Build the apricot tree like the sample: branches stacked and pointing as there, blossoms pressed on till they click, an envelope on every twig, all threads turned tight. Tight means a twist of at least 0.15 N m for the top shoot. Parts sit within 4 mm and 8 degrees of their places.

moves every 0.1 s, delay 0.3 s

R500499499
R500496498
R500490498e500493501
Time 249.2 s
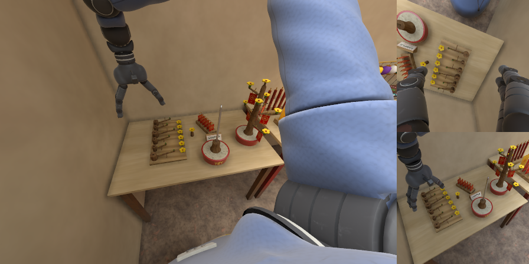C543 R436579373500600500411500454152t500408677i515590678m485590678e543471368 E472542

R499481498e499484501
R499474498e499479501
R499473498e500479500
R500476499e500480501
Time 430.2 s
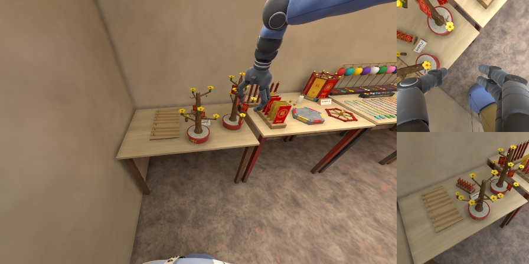C541 R560588400502598520575511435074t500451676i515547678m485547678e632473309 E503541

R475535543509485504500
R475536543509485503500e494531528
R475536543510486503500e492531528
R474535543511486503500e492533527
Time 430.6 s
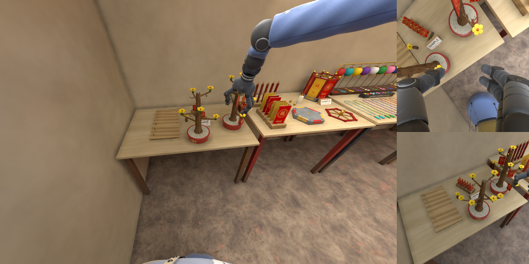C541 R549603418492595529586521453077t500449676i515549678m485549678e629484322 E503541

R475536543511486503500e491535527
R475537542511487502500
R476536542511487502500
R475536542511487502500
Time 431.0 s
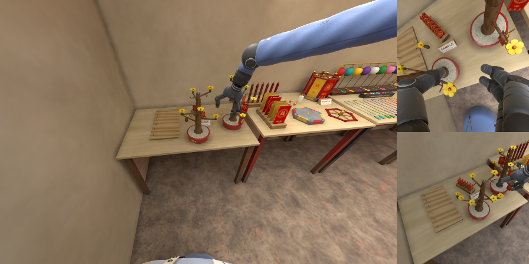C541 R539619437482591538592529475077t500449676i515549678m485550678e624496333 E503541

R475535542512487501500
R475536542512487501500
R475536543512488501500e478541525
R475536543513488500500
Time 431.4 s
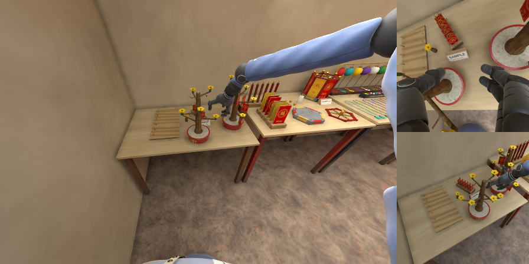C541 R528634455473585546595532497077t500449676i515549678m485550678e617510344 E503541

R474536543514488500500
R475536542513489500500
R477533539513490500500
R485521525509494500500
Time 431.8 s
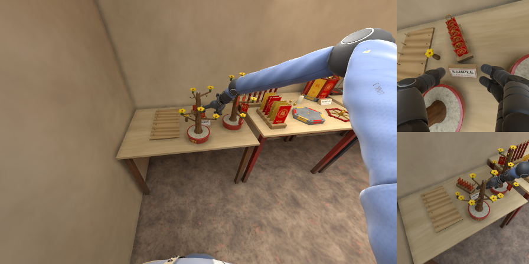C541 R518650474464577553593531519077t500449676i515549678m485550678e607527354 E503541

R494506508
R499497500502500500500
hold
R498500500t500505500i500496500m500496500
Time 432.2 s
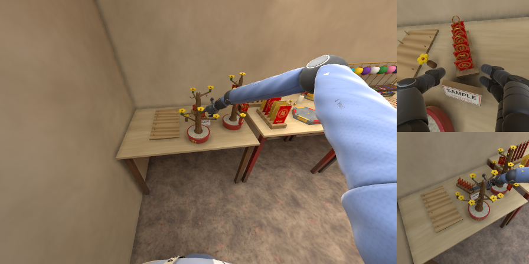C541 R512660485459571557591528531077t500449676i515549678m485550678e600539358 E503541

R496503506499499499500t500512500i500488500m500488500e493514504
R494506511t500512500i500488500m500488500e492523505
R492507513499500499500t500512500i500488500m500488500e492529505
R493507511t500511500i500488500m500488500e494530504
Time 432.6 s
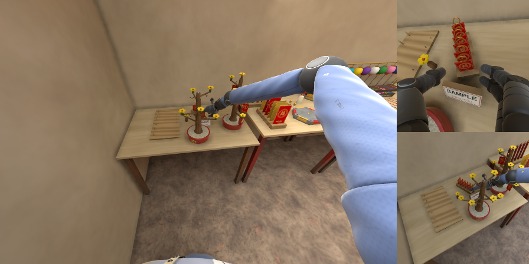C541 R511660486459571557591527532068t500454676i515545678m485545678e599541359 E503541

R496503506t500501500i500499500m500499500
Rt500503500i500497500m500497500
Rt500499500i500500501m500499500
R499499499t500504500i500497500m500496500
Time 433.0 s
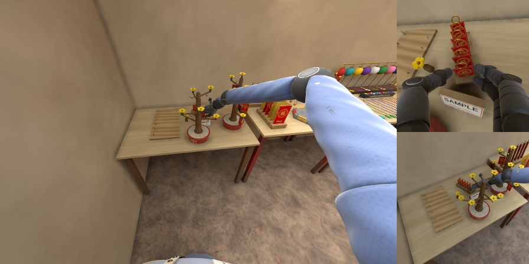C541 R509663491459572556591527531043t500467676i515532678m485532678e597549360 E503541

Rt500504499i500497499m500497499
Ri500496499m500497499
Rt500503499i500496499
hold
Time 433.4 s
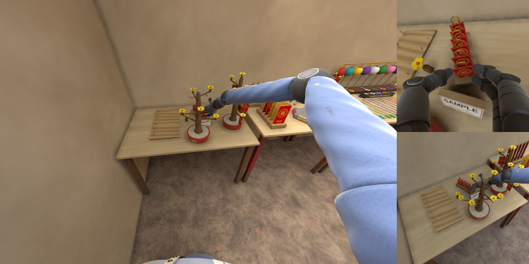C541 R509663491460572557591527531041t500468676i515532678m485530678e597549360 E503541

Rt500503500
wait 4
R501499499
hold
hold
hold
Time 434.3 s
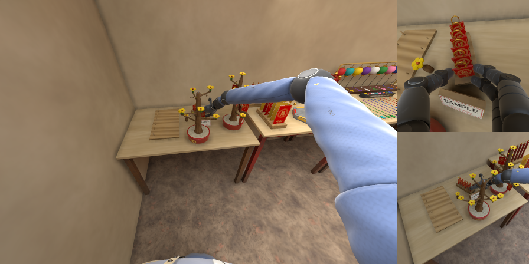C541 R509663491460572557591527531039t500469676i515531678m485529677e597549360 E503541

R499484499
R500470498
R502461493
R503461484500501500500
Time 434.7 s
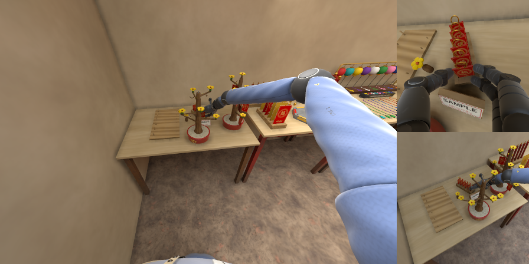C541 R509663491460572557591527531039t500469676i515531678m485529677e598548360 E503541

R507461474500503500500
R510462465499505500500
R513461458499506500500
R515462454499506500500
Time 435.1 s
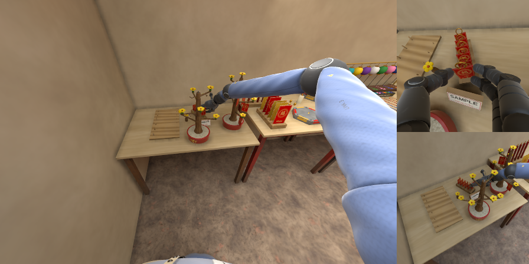C541 R510650488460571557591527531039t500469676i515531678m485529677e603539358 E503541

R516464451498506499500e530468477
R517465450498507499500e528469476
R517464450498507499500e528471474
R517466450499507500500e526474474
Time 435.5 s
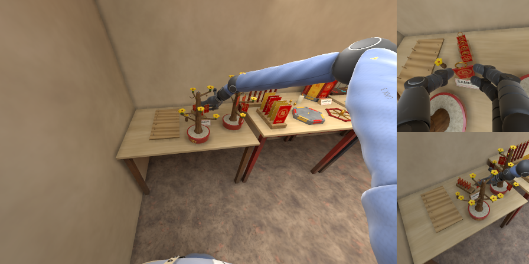C541 R517632469465571561594527522039t500469676i515531678m485529677e620522347 E503541

R517465450499508500500
R516466450498508499500
R511467450497510499500
R504469450495512498500e497466485
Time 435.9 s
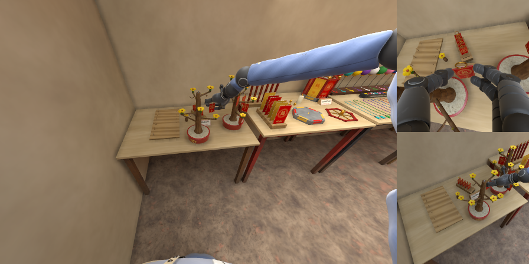C541 R525618448472572564596527511039t500469676i515531678m485529677e632509335 E503541

R494473450493517497500e474458496
R486480450491520496500e455456506
R481495451492520495500e444463513
R481508453494518494500
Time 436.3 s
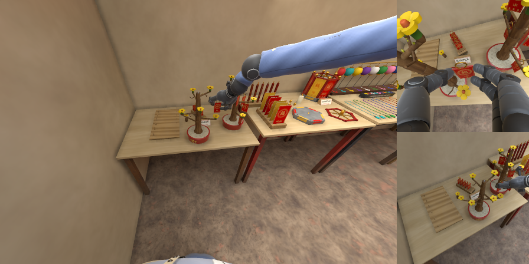C541 R529607430481574564596527498039t500469676i515531678m485529677e634500328 E503541

R482525459497513494500
R480536468500510494500
R476542483503511496500e432511535
R471541496506512498500e424517536
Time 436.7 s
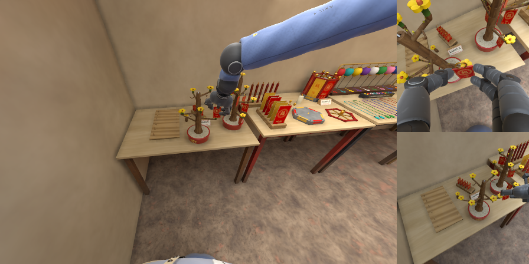C541 R523605407503581559593520468039t500469676i515531678m485529677e609483334 E503541

R470539509509513500500e426525534
R472537518511514502500e431532530
R481529520510511502500
R490522519508508502500
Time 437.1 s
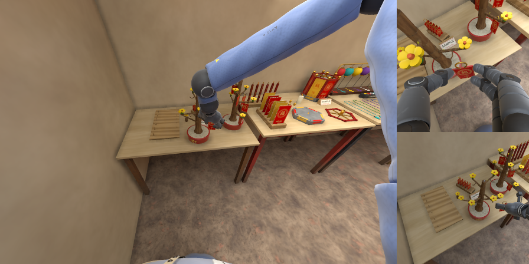C541 R514622402516577562587519455039t500469676i515531678m485529677e579490348 E503541

R499514517
R503510514
R503504509
hold
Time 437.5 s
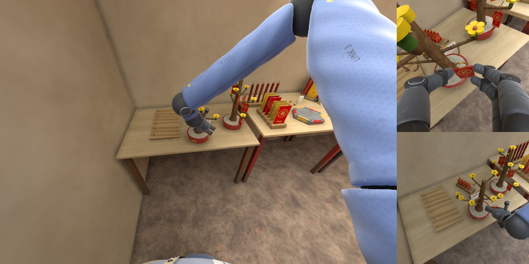C541 R508634411523569568579527445039t500469676i515531678m485529677e565500355 E503541

hold
hold
R501499505501500500500
R503499510502501499500
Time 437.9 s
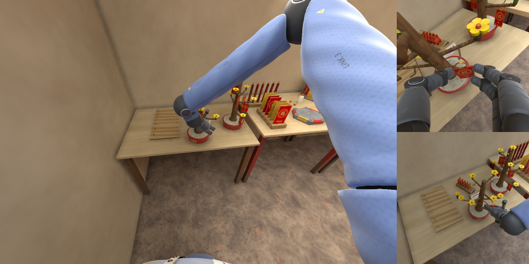C541 R509636414523569569579528446039t500469676i515531678m485529677e566501355 E503541

R504501511
R503503509501500499500
R503505507
R502506506
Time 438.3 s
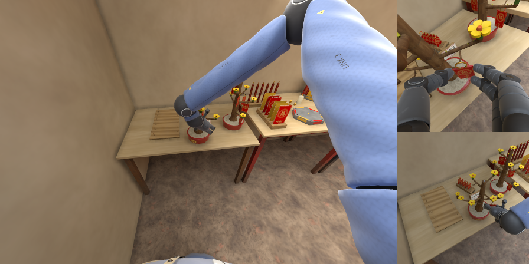C541 R510636417524568570579528445039t500469676i515531678m485529677e566503356 E503541

R502506505
R502506505
hold
R499501500
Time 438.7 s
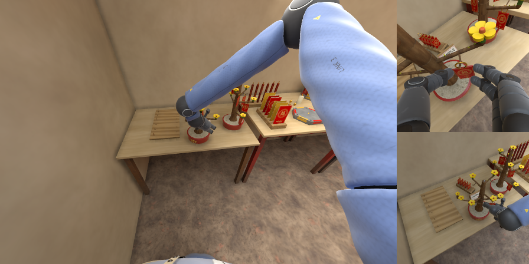C541 R511639420525567570579528446039t500469676i515531678m485529677e567505357 E503541

R499499499
hold
Ri500497500m500499500
R499498499t500501500i500499500
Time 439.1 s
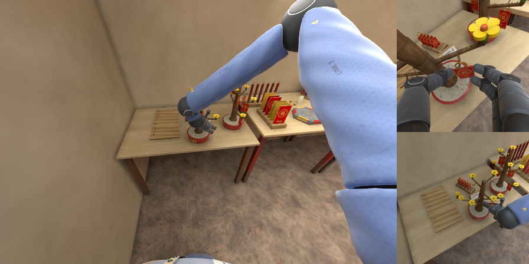C541 R512641422524567570579528446039t500469676i515531678m485529677e567506357 E503541

Rt500499500i500501500m500501500
R499497499t500497500i500502500m500503500
R499498499t500496500i500503500m500505500
hold
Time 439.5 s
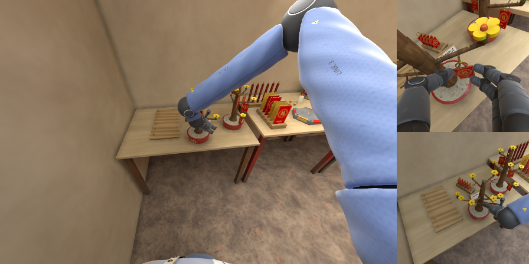C541 R512640422524567570579528446039t500468677i515532678m485528677e567506357 E503541

Rt500498500
Rm500502501
Rt500499500m500502501
R498498498t500496500i500503500m500505501
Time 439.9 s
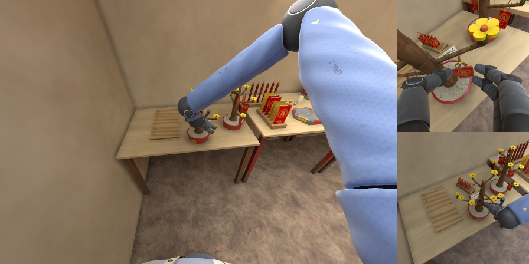C541 R512640422524567570579528446048t500464677i515535678m485534678e567506357 E503541

R496498492t500488500i500512500m500513500e493499500
R494497484501501500500t500486500i500514500m500515500
R496494478503502503500t500489500
R502490474506503508500
R513484471511505515500
R521478471515507522500
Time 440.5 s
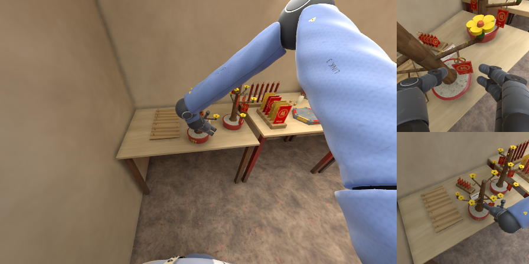C541 R511639416524566571578530445075t500451677i515548679m485548678e565504357 E503541

R525470475516509527500e540488489
R525464482515510529500e542483485
R518462496509510528500e550478479
R509465509502510525500e564484476
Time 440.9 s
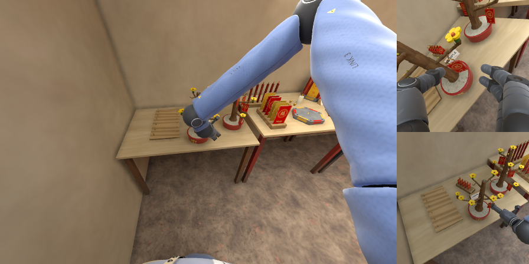C541 R518630405513557581559561448078t500449677i515549678m485550678e576500353 E503541

R504467519496510524500e575494473
R502470526491509524500e577504471
R500472531488509524500e570509473
R498474538486510527500e563518477
